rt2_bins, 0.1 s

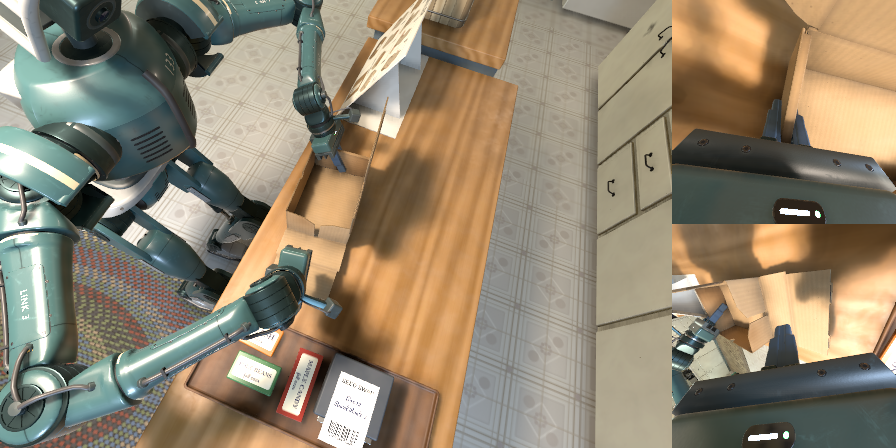R 460 -148 111, 1 59 -81, 10 -81 -58, 0. L 445 193 23, 50 -7 -86, 4 -99 11, 9. Base. Camera 543 -373 762, -7 46 -88, 95 31 9

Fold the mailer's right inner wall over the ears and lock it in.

0 128 112 118 130 131 126 255 128 128 128 127 128 128 254 128 128 128
